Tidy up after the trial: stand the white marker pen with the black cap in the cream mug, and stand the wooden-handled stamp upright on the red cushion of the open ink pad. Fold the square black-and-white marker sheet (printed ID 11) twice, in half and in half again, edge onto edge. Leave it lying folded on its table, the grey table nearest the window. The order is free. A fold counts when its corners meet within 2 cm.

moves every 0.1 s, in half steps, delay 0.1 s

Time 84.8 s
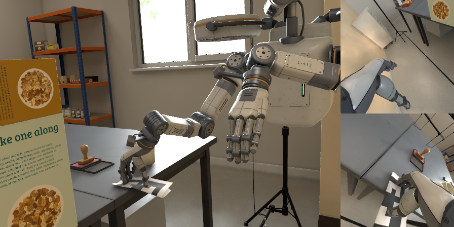C509 R463587479505600501415504553070t515504624i521588625m504591625r487590622l473589609e522552520 L535544414501600501553499585096t515512623i521394624m504394625r487393622l472396602e614513425

hold
Rm500498500
hold
Ri499501500
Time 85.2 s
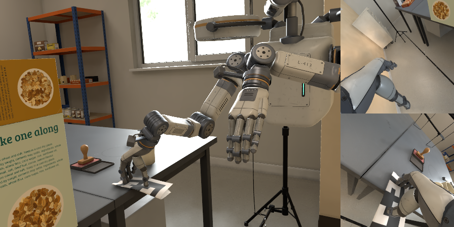C509 R463587479506600501415504553070t515504624i521589626m504589625r487590622l473589609e522552520 L535544414501600501553499585096t515512623i521394624m504394625r487393622l472396602e614513425

hold
hold
hold
hold
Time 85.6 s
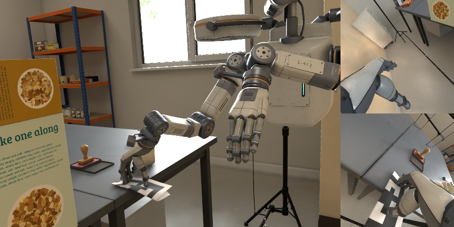C509 R463587479506600501415504553070t515504624i521589626m504589625r487590622l473589609e522552520 L535544414501600501553499585096t515512623i521394624m504394625r487393622l472396602e614513425

R503508501501500511500
R504512503506500524500m501500500
R505514502509500527500
R502514499514500527500m500501501
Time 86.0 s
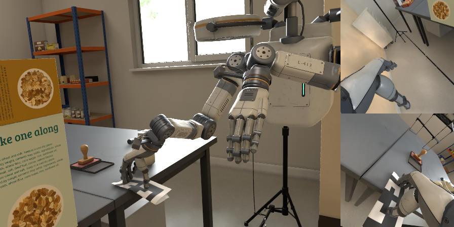C509 R463589480492600504415491553070t515504624i520590626m504588625r487590622l473589609e525555522 L535544414501600501553499585096t515512623i521394624m504394625r487393622l472396602e614513425

R502514499516500526500i501500500m500502501
R502514499516500526500
R502516499516500526500
R502514499516500526500
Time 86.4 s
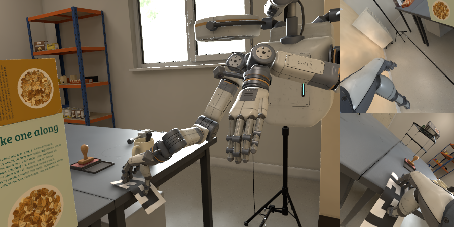C509 R463591480472595516420468550071t515504624i521590626m504590626r487590622l473589609e527556521 L535544414501600501553499585096t515512623i521394624m504394625r487393622l472396602e614513425

R502514499516500526500
R500514500516500526500
R500514500516500526500
R498512501516500526500m499499500
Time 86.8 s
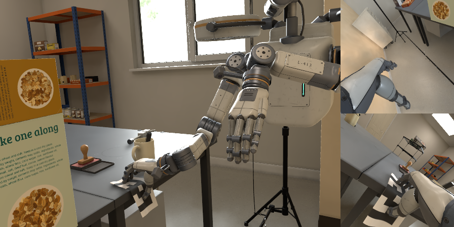C509 R462594480454585527428447545071t515504624i521590626m504590626r487590622l473589609e529557518 L535544414501600501553499585096t515512623i521394624m504394625r487393622l472396602e614513425

R498512501516500526500
R498512501515500524500
R500506500509500513500
R500502500
